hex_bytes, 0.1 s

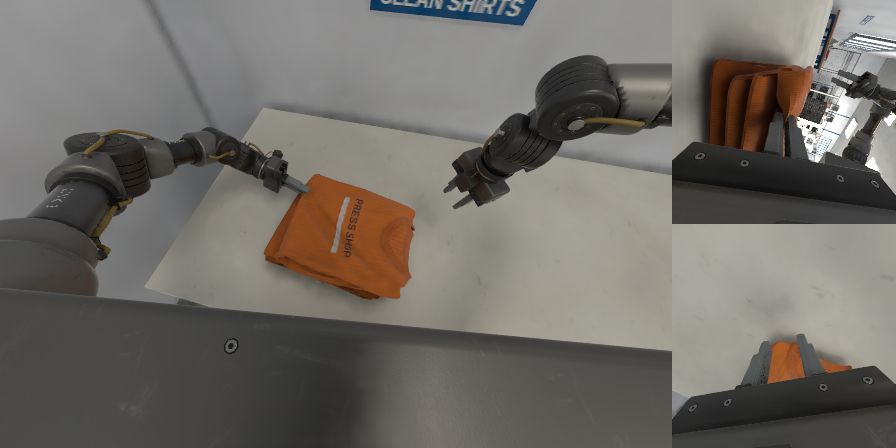R 293 473 352, -8 98 19, 37 21 -90, 36. L -93 562 440, 88 31 -35, 29 -95 -12, 5. Base. Head 5 60. Camera 645, 0 87 50, 100 0 0

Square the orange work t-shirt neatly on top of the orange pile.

800800800800800800ABF8087EE7F9800800800FFF800800800800800
